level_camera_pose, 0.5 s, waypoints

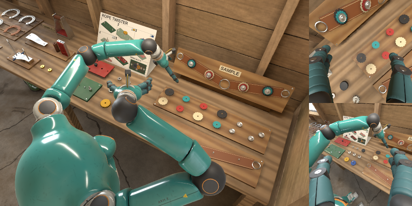R -109 630 571, -5 50 86, 100 6 3, 126, tips 0 -75 146, 12 74 147, -12 74 147. L 66 882 893, 48 85 22, 26 11 -96, 126, tips 0 75 145, 12 -74 147, -12 -74 147. Base. Camera 1949, -2 80 61, 100 3 0
R473657393495550586600506503126t500500500i500500500m500500500 L517721473548585522526511404126t500500500i500500500m500500500 B500500500

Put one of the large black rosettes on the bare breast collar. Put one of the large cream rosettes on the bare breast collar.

R473682393495550586600506503126 L517745474548585522526510404126
